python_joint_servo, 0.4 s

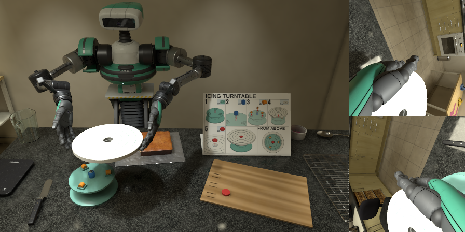R joints 75 41 -63 86 56 -43 148, 698 -102 313, 59 81 -4, 56 -44 -70, 26, tips 69 87 87, 31 123 115, 5 134 119, -20 126 113, -45 107 98. L joints 92 42 -89 78 85 -27 133, 707 95 310, 47 -88 -3, -62 -35 70, 27, tips 68 -87 86, 31 -125 114, 6 -134 119, -20 -126 113, -45 -106 98. Torso joints 349. Base. Camera 1524 202 787, -88 4 -48, 5 100 0
right.servo_j([1.304, 0.710, -1.105, 1.492, 0.981, -0.754, 2.588])
right.gripper.move(0.026)
right.move_thumb(0.069, 0.087, 0.087)
right.move_index(0.031, 0.123, 0.115)
right.move_middle(0.005, 0.134, 0.119)
right.move_ring(-0.020, 0.126, 0.113)
right.move_little(-0.045, 0.107, 0.098)
left.servo_j([1.610, 0.729, -1.559, 1.356, 1.491, -0.478, 2.314])
left.gripper.move(0.027)
left.move_thumb(0.068, -0.087, 0.086)
left.move_index(0.031, -0.125, 0.114)
left.move_middle(0.006, -0.134, 0.119)
left.move_ring(-0.020, -0.126, 0.113)
left.move_little(-0.045, -0.106, 0.098)
torso.move(0.349)
base.move(0.000, 0.000, 0.000)

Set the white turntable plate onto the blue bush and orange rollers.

right.servo_j([1.305, 0.709, -1.105, 1.495, 0.979, -0.756, 2.593])
right.move_thumb(0.068, 0.087, 0.087)
right.move_index(0.032, 0.127, 0.112)
right.move_ring(-0.020, 0.125, 0.114)
right.move_little(-0.043, 0.105, 0.099)
left.servo_j([1.610, 0.732, -1.558, 1.360, 1.490, -0.477, 2.316])
left.gripper.move(0.028)
left.move_index(0.032, -0.128, 0.110)
left.move_middle(0.006, -0.135, 0.119)
left.move_ring(-0.019, -0.123, 0.115)
left.move_little(-0.046, -0.106, 0.098)
base.move(-0.002, -0.028, 0.000)
